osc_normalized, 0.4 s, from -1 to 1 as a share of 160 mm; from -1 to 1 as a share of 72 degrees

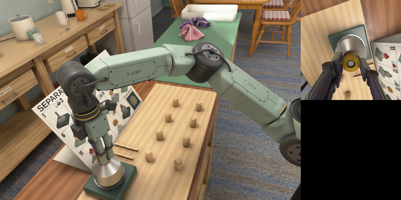R 751 238 164, 0 0 -100, 96 -28 0, 34. Base. Camera 418 532 648, 37 -70 -61, -91 -40 -9

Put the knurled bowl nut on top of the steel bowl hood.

[0.000, 0.000, 0.000, 0.000, 0.000, -0.004, 0.18, 0.000, 0.000, 0.000]
